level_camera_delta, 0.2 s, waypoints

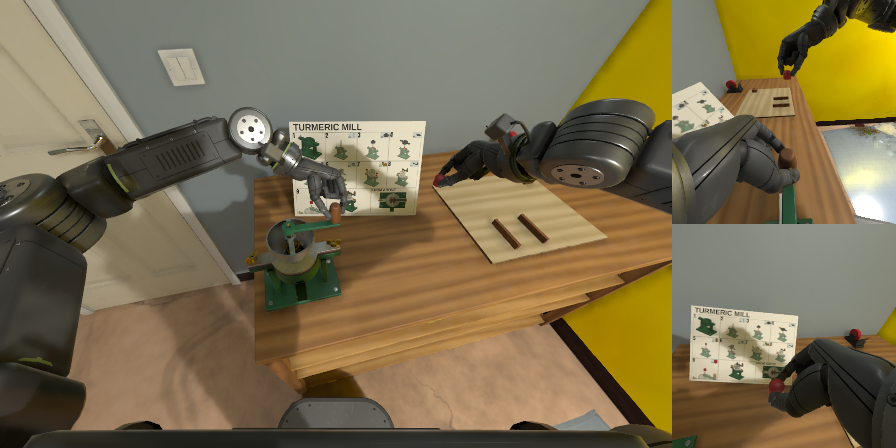R 201 272 350, -51 84 19, 33 -1 94, 7, tips 13 26 104, 14 53 105, 6 38 53, -8 36 46, -19 35 42. L -3 329 318, 29 80 -52, -87 -1 -50, 8, tips 13 -25 104, 13 -54 105, 6 -38 52, -9 -36 47, -18 -35 43. Base. Head 0 49. Camera 598, 0 76 65, 100 0 0

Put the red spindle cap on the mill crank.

R502500500500502500493t502516494i502483493r500499500l500500500 L500502501499500499492t502482494i504520493m500500501r500500500l501501501 B500500500 E500500
